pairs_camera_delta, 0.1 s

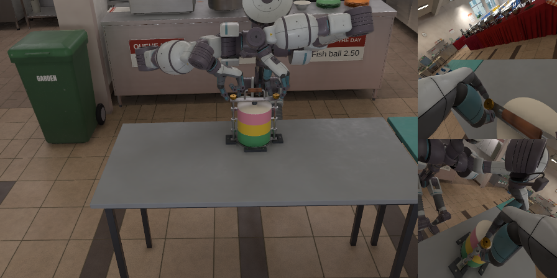R 103 -190 1756, 15 82 56, 92 -32 22, 18, tips 21 31 153, 23 85 154, 9 54 93. L 290 -196 1752, 7 86 51, -79 -26 55, 18, tips 21 -31 153, 23 -85 155, 9 -54 93. Camera 1001, -4 -85 -53

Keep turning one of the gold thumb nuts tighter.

R: position x=+0 y=+0 z=+0 rotation rx=+0.2 ry=+0.0 rz=+0.2 grip=+1 thumb thumb_x=-1 thumb_y=+0 thumb_z=+0 index index_x=+0 index_y=-1 index_z=+0 middle middle_x=+0 middle_y=+0 middle_z=-1 | L: position x=+0 y=+0 z=+0 rotation rx=+0.0 ry=+0.2 rz=-0.1 grip=-1 thumb thumb_x=-1 thumb_y=-1 thumb_z=+0 index index_x=+0 index_y=+1 index_z=+0 middle middle_x=+0 middle_y=+0 middle_z=+0
